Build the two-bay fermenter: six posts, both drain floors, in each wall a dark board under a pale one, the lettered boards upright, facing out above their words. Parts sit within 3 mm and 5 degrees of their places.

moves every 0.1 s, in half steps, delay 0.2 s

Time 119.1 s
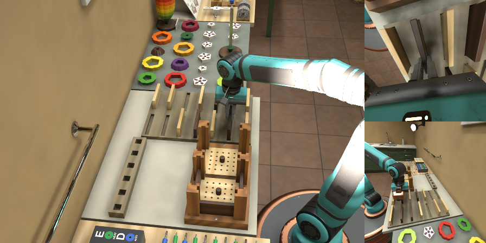C542 R532767557500600500401500514011

R466376462498454499500
R456392447498438499500
R448410437498432499500
R446432422499428502500
R445448411499426502500
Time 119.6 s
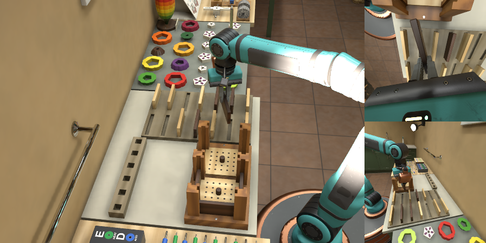C542 R525740549500600501402500481011

R450464400498426501500
R453478393498426499500
R464490385498426499500
R475496382498428501500
R486500379498428501500
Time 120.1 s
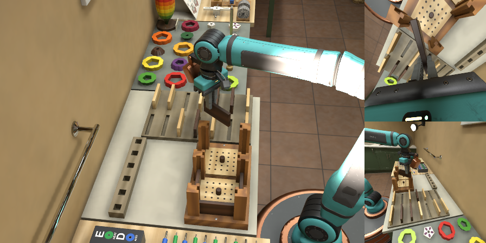C542 R512731526500600501430501429011

R495502377498430501500
R506504375498440501500
R515504380498456501500
R516506405498474499500
R512508437498488499500
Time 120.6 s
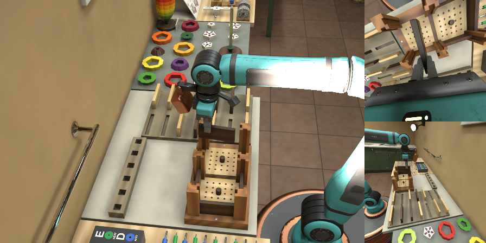C542 R510731498500600501477501403011

R508510469
R505508489
hold
hold
hold
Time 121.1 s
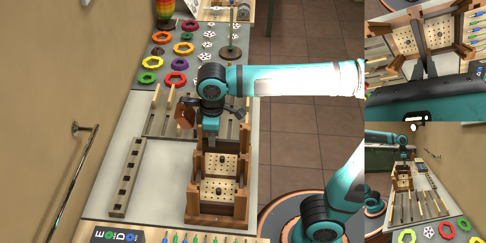C542 R512733486500600500485500401011

R502504499
R502508499
R502514501
R502516501
R504518501
R502522501
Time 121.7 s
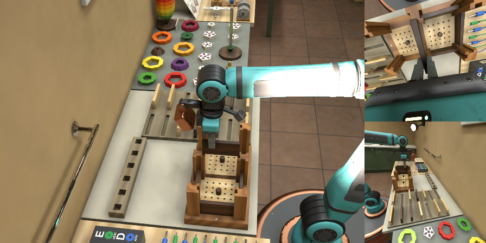C542 R512734486500600500485500401011

R502536501
R502554501
R502574499
R502586501
R502584501
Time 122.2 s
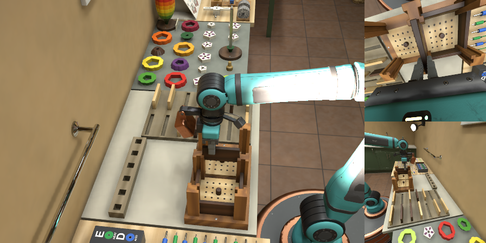C542 R512743486500600500485500401011

R502572501
R502552499
R502536501
R502522501
R502514501
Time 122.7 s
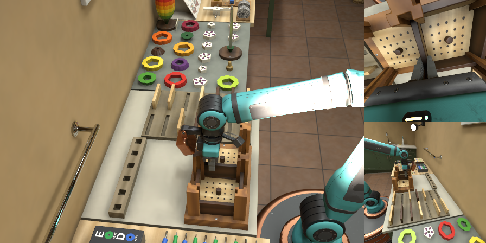C542 R512761486500600500485500401011

hold
hold
R502502501
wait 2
R502502501501498498523
hold
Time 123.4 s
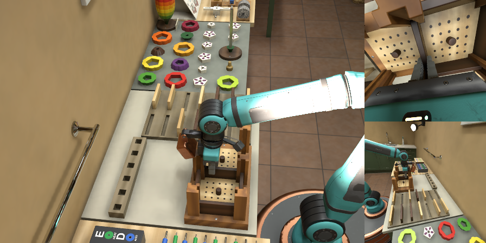C542 R512764486499600500485500401011

hold
hold
R504502499
hold
hold
